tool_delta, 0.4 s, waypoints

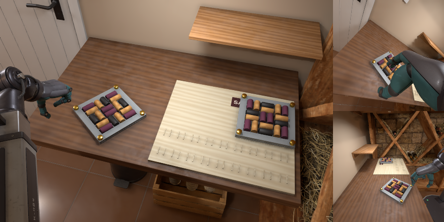R -354 713 644, -1 100 1, 52 0 86, 69, tips 14 6 122, 24 90 123, 6 90 123, -9 31 78, -18 32 70. Base. Camera 1725, 0 75 66, 100 0 0

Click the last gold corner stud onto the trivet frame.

R494492500501499500501t500500500i500500500m500500500r500500499l500500501 B500500500
